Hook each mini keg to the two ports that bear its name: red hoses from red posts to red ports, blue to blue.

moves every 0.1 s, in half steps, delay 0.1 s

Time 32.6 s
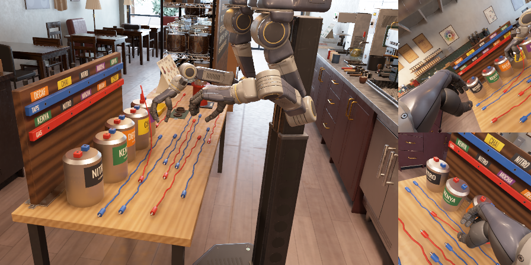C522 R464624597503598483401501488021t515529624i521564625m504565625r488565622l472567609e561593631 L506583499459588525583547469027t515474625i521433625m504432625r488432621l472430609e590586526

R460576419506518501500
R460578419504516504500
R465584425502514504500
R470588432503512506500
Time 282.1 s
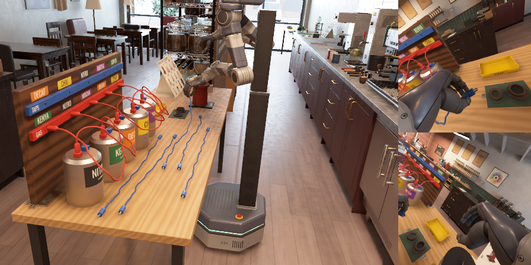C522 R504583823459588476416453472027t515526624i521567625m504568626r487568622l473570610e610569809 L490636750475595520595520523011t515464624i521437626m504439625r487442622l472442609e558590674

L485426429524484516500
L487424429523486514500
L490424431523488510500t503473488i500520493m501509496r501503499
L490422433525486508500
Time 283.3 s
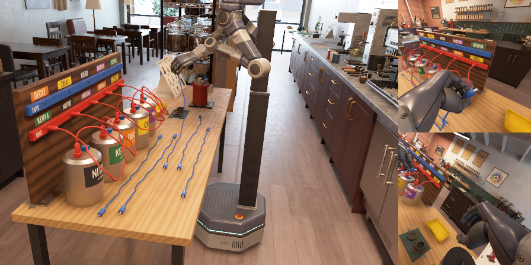C522 R504583823459588476416453472027t515526624i521567625m504568626r487568622l473570610e610569809 L471593713451577541574511567011t516465624i522438626m504439625r488443622l472444609e576577664

L433474474505476491500
L437474474505476489500
L437474474505476489500
L435474474505474489500
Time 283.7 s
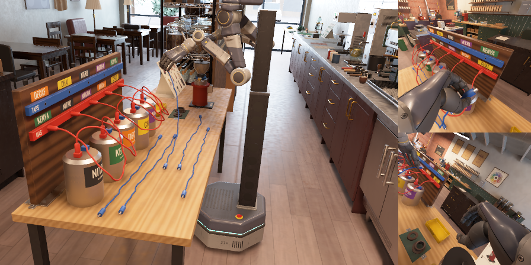C522 R504583823459588476416453472027t515526624i521567625m504568626r487568622l473570610e611569809 L454586706451580535559501581011t516465624i522438626m504439625r488443622l472444609e557592683

L433474474505472488500
L433472474505472488500
L429472472505472488500
L423474469507470487500
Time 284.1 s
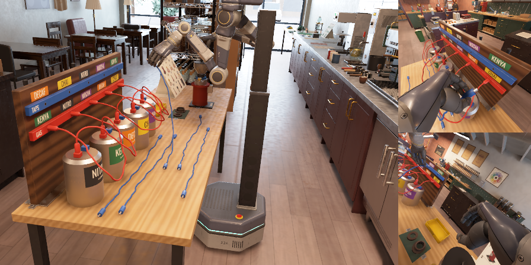C522 R504583823459588476416453472027t515526624i521567625m504568626r487568622l473570610e611569809 L439581700452583528541493591011t516465624i522438626m504439625r488443622l472444609e530595700

L421488473505472484500
L424510479502478482500t502478492i499515495
L433534488500484480500t502475490i498517494m501507497
L443552495498490476500t502473488i498518493m501508497
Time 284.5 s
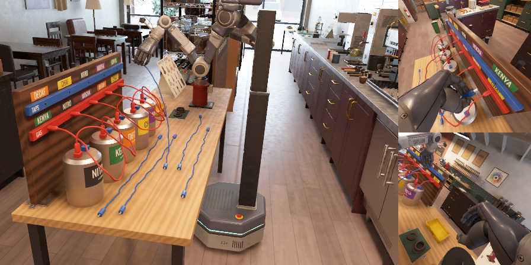C522 R504583823459588476416453472027t515526624i521567625m504568626r487568622l473570610e611569809 L424580695458588523523486596011t516465624i522438626m504439625r488443622l472444609e507588710

L456554500496496478500t503471487i499519493
L472542501497498484500
L486524501499500490500m500509496
Lt502475490i498518494m500508497r500503499
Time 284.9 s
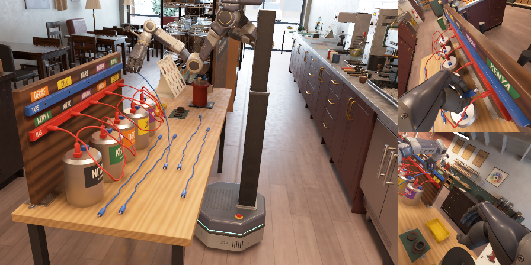C522 R504583823459588476416453472027t515526624i521567625m504568626r487568622l473570610e611569809 L413592694473594519515485598011t516464624i522438626m504439626r488443622l472444609e498583712

L502500500t501480492i498515495m500507497
Lr500504499
Lt501479492
L494498501499500494500
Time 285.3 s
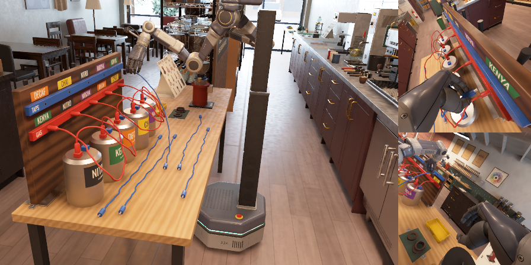C522 R504583823459588476416453472027t515526624i521567625m504568626r487568622l473570610e611569809 L413593695474595519516485598011t516465624i522438626m504439625r487443622l472444609e498582712

L482492502497500484500
L474488504496502478500
L472488505496502476500
L476490502498500480500
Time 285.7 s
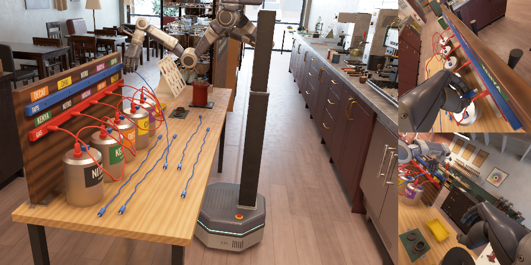C522 R504583823459588476416453472027t515526624i521567625m504568626r487568622l473570610e611569809 L409591696486597517515485598011t516465624i522438626m504439625r487444622l472444609e491577713

L482492502
L488496501
L492498501
L492498501
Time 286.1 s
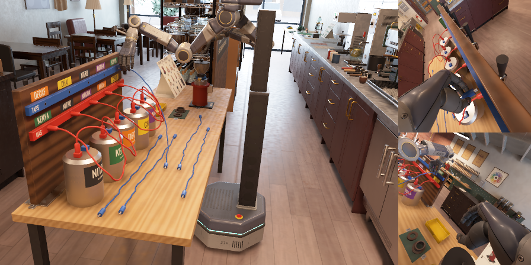C522 R504583823459588476416453472027t515526624i521567625m504568626r487568622l473570610e611569809 L405590696492598517514484598011t516465624i522438626m504439625r487444622l472444609e484570714

L492500501
L492500501
L492498501500496500500
L492498501t502477491i499516494
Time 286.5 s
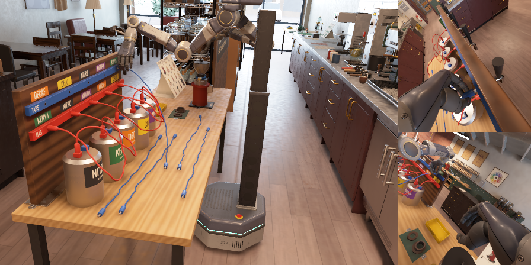C522 R504583823459588476416453472027t515526624i521567625m504568626r487568622l473570610e611569809 L403590697492598517513484598011t515465624i521438626m504439625r487443623l472444609e482569714

L494498501500498500500t503474490i499517494m501508497
Lt503472488i499519493m501509497
Lt504470487m501509496
hold
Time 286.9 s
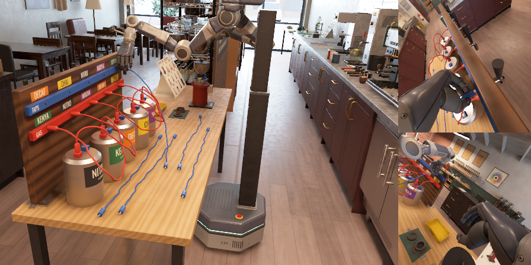C522 R504583823459588476416453472027t515526624i521567625m504568626r487568622l473570610e610569809 L403590697493598516511485598011t515465624i522439626m504439626r487443623l472444609e481567714

Lt506459477i498526489m500513494r501508497
Lt507454471i497529486m500515493r501509496
L490498503500496500500t508453471i499530486m501515493
L480500504500490500500r502508496l501501500
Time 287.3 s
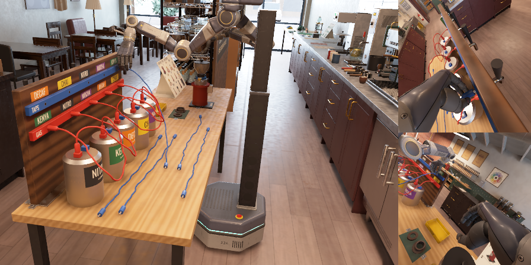C522 R504583823459588476416453472027t515526624i521567625m504568626r487568622l473570610e611569809 L402590697493598516511485598010t514464624i520438626m503440625r487445622l472444609e481567714

L472500505500486500500t508453471m502516493
L466498505500484500500
L464498505500488502500
Lt509453470i499531485l500501500
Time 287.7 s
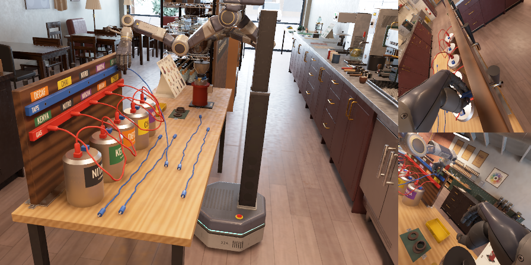C522 R506583823459588476416453472027t515526624i521567625m504568626r487568622l473570610e611569809 L400590697494599515499485599010t512464624i520439626m504438626r487444622l473445609e477561714

hold
hold
hold
L482500504
L490500501500500502500
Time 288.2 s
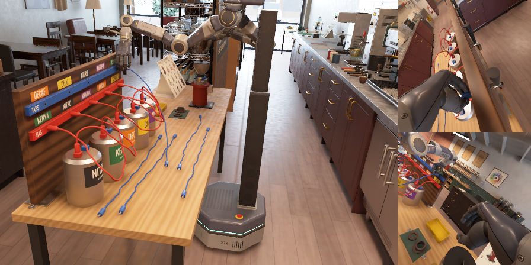C522 R505583823459588476416453472027t515526624i521567625m504568626r487568622l473570610e611569809 L400590697494599515498485599010t511463624i521439626m504438627r487443623l473446609e476560714

L496500500
L502500500t510454472i498529486r501509496
L504500500t508464482i498523490m500513494r501504497l499496500
L502500500500500500500t504489495i499507496m500503497r500496499l499491500
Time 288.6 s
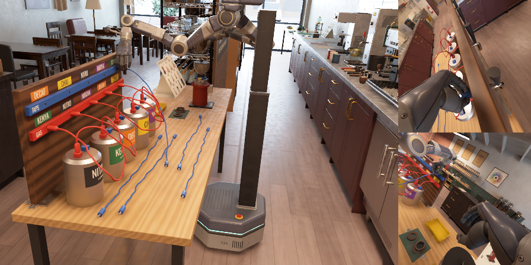C522 R504583823459588476416453472027t515526624i521567625m504568626r487568622l473570610e610569809 L400590697494599515498485599010t512463624i522439626m504438627r487443623l473446609e477562715

Lt503508500i501495499m500495499r500491499l500488500
Lt503510500i503494499m501494499r500491499l500491500
Lt503511501i502494500m501495500l501492500
Lt501506501i501497500m500498500r500498500
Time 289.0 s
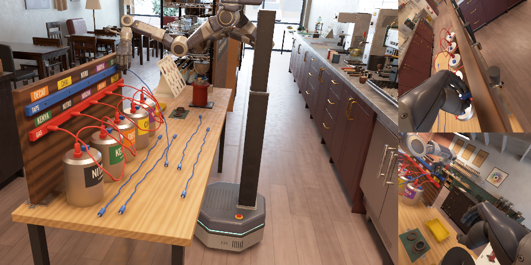C522 R504583823459588476416453472027t515526624i521567625m504568626r487568622l473570610e611569809 L400590697494599515498485599020t515469624i520435625m504434625r487434622l472434609e477562715

Lt500501500
L504494498i500501500
L512472495500502502500
L521448490500504504500
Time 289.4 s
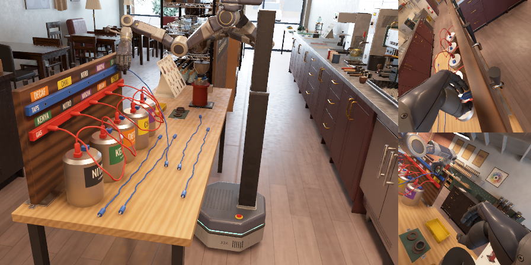C522 R504583823459588476416453472027t515526624i521567625m504568626r487568622l473570610e611569809 L400590697494599515498485599027t515474624i521432625m504432625r487432621l473430609e478562715

L533444489505506510500e515516509
L539452488510510519500
L541464490514510527500
L541474490519510528500
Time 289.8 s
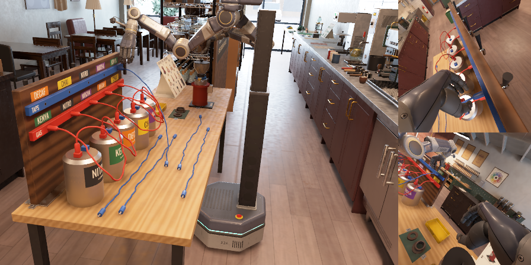C522 R504583823459588476416453472027t515526624i521567625m504568626r487568622l473570610e611569809 L406579695486597519505482598027t515474624i521433625m504432625r487432621l473430609e481566716

L545476490519516530500
L549474489517520533500
L557476489515524535500
L563480488513530535500
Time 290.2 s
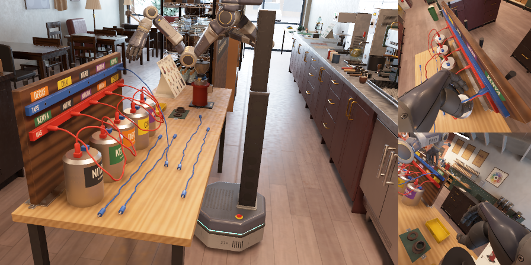C522 R504583823459588476416453472027t515526624i521567625m504568626r487568622l473570610e611569809 L414574694469589533519472594027t515474624i521433625m504432625r487432621l473430609e491577715

L563488486509536531500
L563498484505540530500
L561506484497542528500
L559512485489542529500
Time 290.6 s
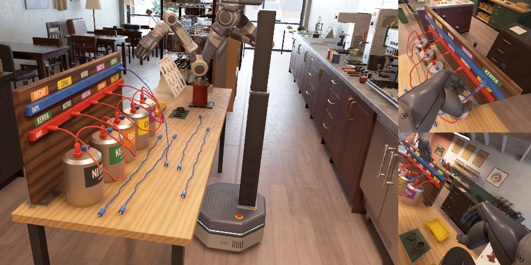C522 R504583823459588476416453472027t515526624i521567625m504568626r487568622l473570610e611569809 L427570692458576549548473583027t515474624i521433625m504432625r487432621l473430609e506587709

L561516484483540530500
L565516486479538530500
L565514490474536528500
L566514492470534525500
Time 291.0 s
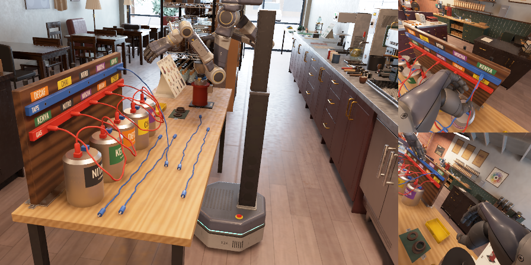C522 R504583823459588476416453472027t515526624i521567625m504568626r487568622l473570610e610569809 L442573689458573554578499562027t515474624i521433625m504432625r487432621l473430609e530595700

L562514496468534523500
L558512499468536521500
L554512501467536517500
L551512503469536513500
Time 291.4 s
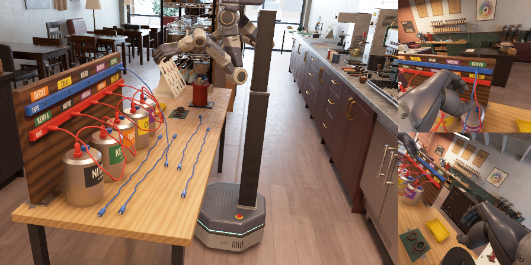C522 R504583823459588476416453472027t515526624i521567625m504568626r487568622l473570610e610569809 L456576687458578547589526536027t515474624i521433625m504432625r487432621l473430609e556594695

L549510504471538511500
L549510506471540511500
L549510506471542513500
L551510505473546513500
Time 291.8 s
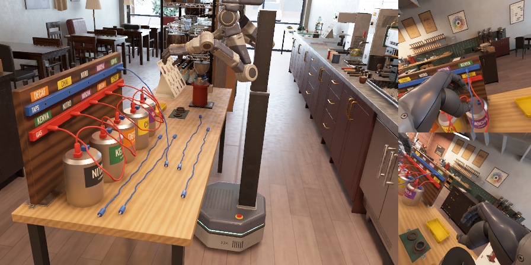C522 R504583823459588476416453472027t515526624i521567625m504568626r487568622l473570610e610569809 L467579688463584539592540502027t515474624i521433625m504432625r487432621l473430609e567590694

L553512503477548512500e515492493
L553512503479546514500e513492491
L548512500483542514500e505498491
L542510498489536509500
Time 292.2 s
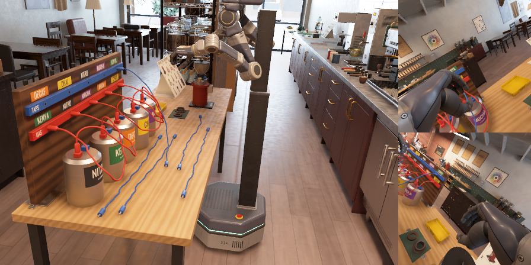C522 R504583823459588476416453472027t515526624i521567625m504568626r487568622l473570610e611569809 L479581689466587535581546463027t515474624i521433625m504432625r487432621l473430609e571588692

L524506500494522505500
hold
hold
hold
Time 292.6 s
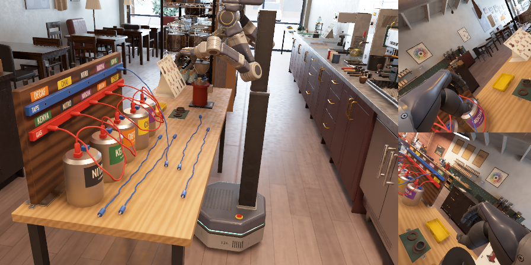C522 R504583823459588476416453472027t515526624i521567625m504568626r487568622l473570610e610569809 L484583688468588536570547447027t515474624i521433625m504432625r487432621l473430609e571588691

hold
hold
B500501500
B500505501
B500512503
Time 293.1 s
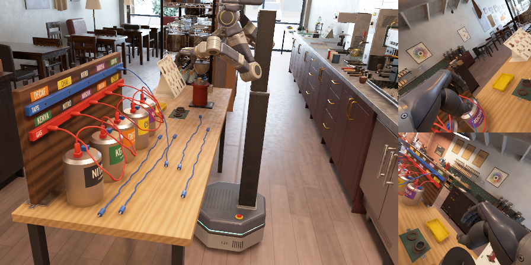C522 R504583823459588476416453472027t515526624i521567625m504568626r487568622l473570610e610569809 L484583689468588536571547447027t515474624i521433625m504432625r487432621l473430609e571588691

B499518505
B499524506
B498530507
B498536509
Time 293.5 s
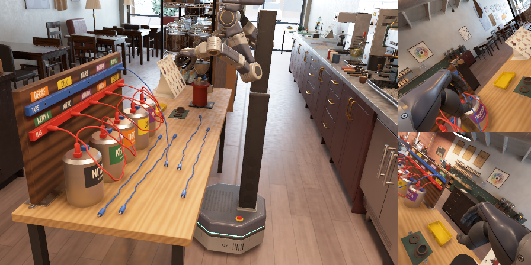C522 R503583817459588475416453471027t515526624i521567625m504568626r487568622l473570610e609569802 L484583683468588535571547448027t515474624i521433625m504432625r487432621l473430609e570588684

B498540510
B498545511
B497549512
B497553514
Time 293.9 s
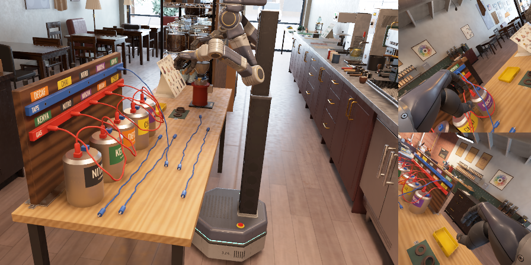C522 R498583795460588474417453468027t515526624i521567625m504568626r487568622l473570610e605569786 L484583660467588535573547450027t515474624i521433625m504432625r487432621l473430609e571588666

B497557515
B496560515
B496562515
B496564516
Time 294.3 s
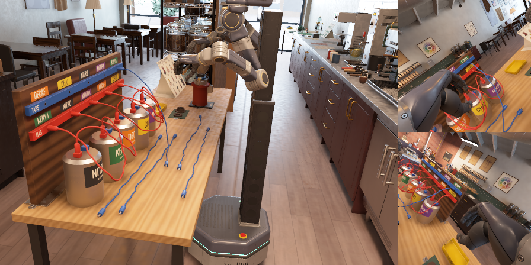C522 R494583767461588473419453464027t515526624i521567625m504568626r487568622l473570610e601569762 L486583631465588533575547454027t515474624i521433625m504432625r487432621l473430609e572588641

B496565516
B496566517
B496566517
B496566517
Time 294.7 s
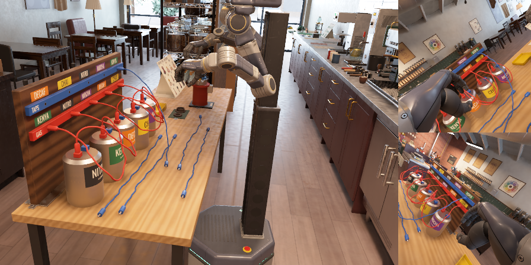C522 R490583734463588471421453460027t515526624i521567625m504568626r487568622l473570610e598569735 L489583598464588531577547458027t515474624i521433625m504432625r487432621l473430609e575588613

B496565516
L502500500 B497564516
B497562515
B497559515
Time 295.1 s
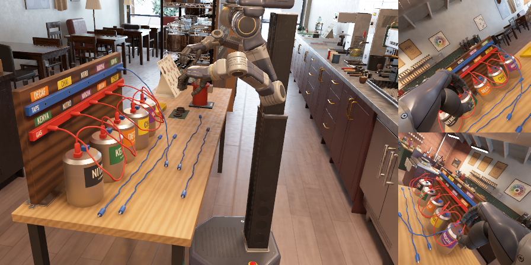C522 R488583701464588469423453456027t515526624i521567625m504568626r487568622l473570610e595569707 L494583565462588530579547462027t515474624i521433625m504432625r487432621l473430609e579588584

B496556514
B497552513
B497548512
B498544511
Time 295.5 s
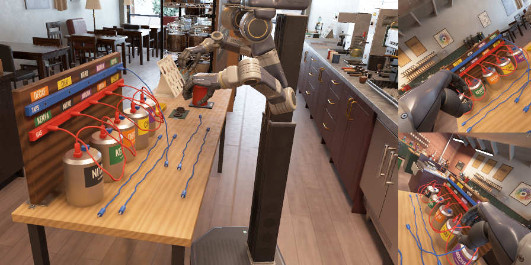C522 R488583675466588468425454453027t515526624i521567625m504568626r487568622l473570610e595569683 L499583539461588528581547465027t515474624i521433625m504432625r487432621l473430609e584588559

B498539510
B498534508
B498529507
B499523506
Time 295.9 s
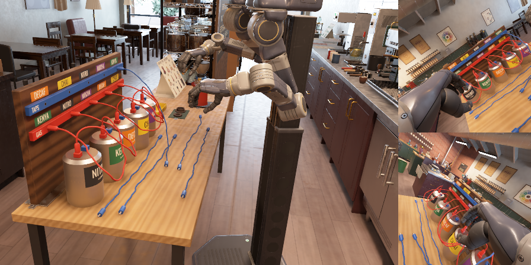C522 R489583651467588466427454451027t515526624i521567625m504568626r487568622l473570610e595569667 L505583516460588527582547468027t515474624i521433625m504432625r487432621l473430609e588588542

B499516505
B500510503
B500505501
hold
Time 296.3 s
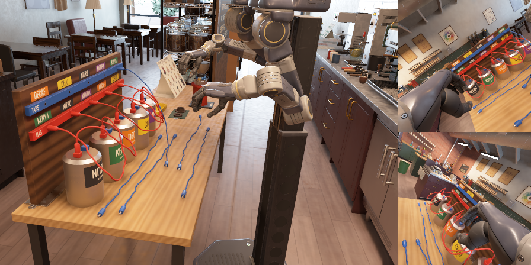C522 R489583642467588466427453449027t515526624i521567625m504568626r487568622l473570610e595569659 L508583507460588526583547469027t515474624i521433625m504432625r487432621l473430609e590588535

hold
hold
hold
hold
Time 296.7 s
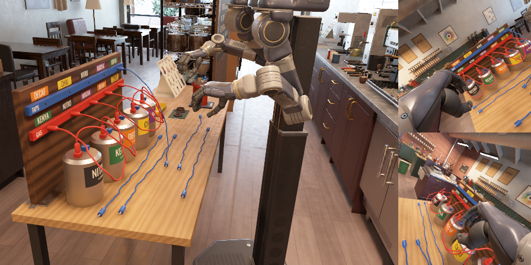C522 R489583643467588466427453450027t515526624i521567625m504568626r487568622l473570610e595569659 L507583508460588526583547469027t515474624i521433625m504432625r487432621l473430609e590588534

R491542473508500495500t500502500i500498500m500497500r500497500l500498500
R481582449515500491500t500504499m500498499
R481582447517502484500t501514496i500493498m500496498
R486570457514508481500t500503500i500498500m500499500
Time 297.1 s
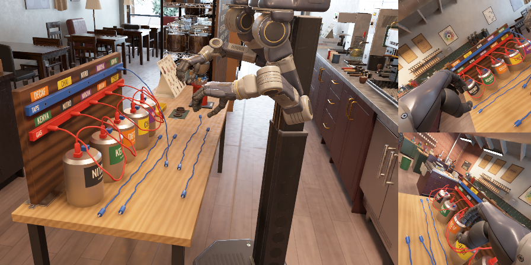C522 R487592637471591471426459447024t516528624i521566625m504566625r487566622l473568610e594570658 L508583508460588526583547469027t515474624i521433625m504432625r487432621l473430609e590588534

R489558465512512481500t500509498i500495499m500497500
R491550471510514481500t499493502i500503501m500502501
R491548473508518481500t499495502i500502501m500501501
R491550471506520481500i500503501
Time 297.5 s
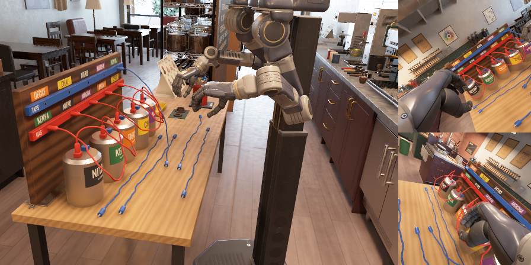C522 R485607629483597481417476450013t516535623i521562625m504564625r487565622l473568610e590574660 L507583508460588526583547469027t515474624i521433625m504432625r487432621l473430609e590588534

R489552469504524480500
R487558469502528480500t500499500
R480568462497532486500
R476582454491538493500
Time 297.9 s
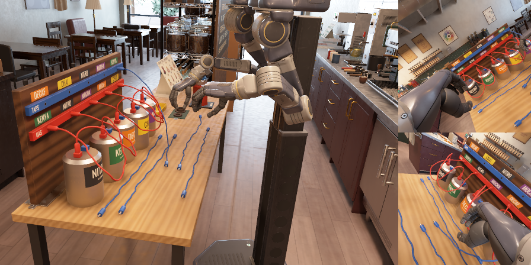C522 R483619622496599486406491466021t515529625i521565626m504565626r487565622l473568610e584580653 L507583508460588526583547469027t515474624i521433625m504432625r487432621l473430609e590588534

R471592446486540501500
R467596443485536507500
R467600443491526509500
R467602447501516506500
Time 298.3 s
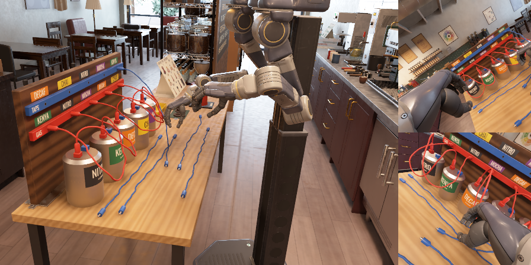C522 R476639610492597478401490495022t515529625i521565626m504565626r487565622l473568610e581585644 L507583508460588526583547469027t515474624i521433625m504432625r487432621l473430609e590588534

R474602460512506499500
R482598478518498494500
R491574491518494494500
R498546498514494495500
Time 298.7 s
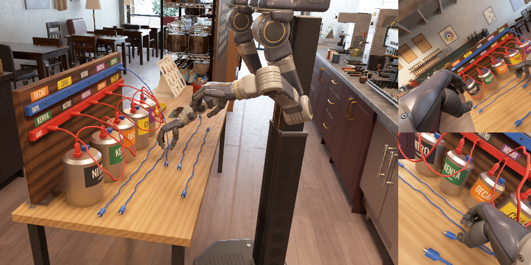C522 R470662601490598485400490500022t515529625i521565626m504565626r487565622l473568610e571591635 L507583507460588526583547469027t515474624i521433625m504432625r487432621l473430609e590588534

R500520500
hold
hold
hold
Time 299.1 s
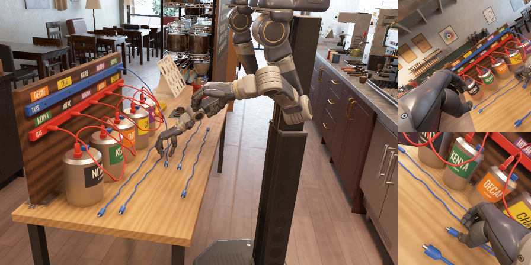C522 R469668601493599491400493497022t515529625i521565626m504565626r487565622l473568610e567592635 L507583508460588526583547469027t515474624i521433625m504432625r487432621l473430609e590588534

hold
R502528500500502500500
R504554500
R502546500
